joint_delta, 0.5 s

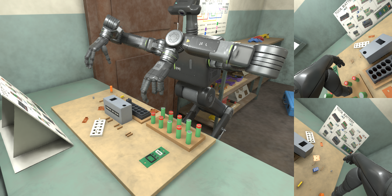R joints 122 64 -85 117 -99 86 -128, 488 -269 211, 0 0 -100, 100 0 0, 96, tips 15 -12 123, 21 106 124, 4 106 125, -13 107 122, -28 104 102. L joints 118 45 -88 120 72 -87 76, 489 140 163, 0 0 -100, -100 -1 0, 71, tips 15 -3 124, 24 -87 126, 6 -91 125, -10 -40 66, -21 -39 60. Torso joints 175. Base. Camera 952 608 468, -61 -67 -43, -74 68 -1

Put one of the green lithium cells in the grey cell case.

Rt500500500 L473504487514467514515461t500479500i500517500m500521500r500500501l500500500 B500500500
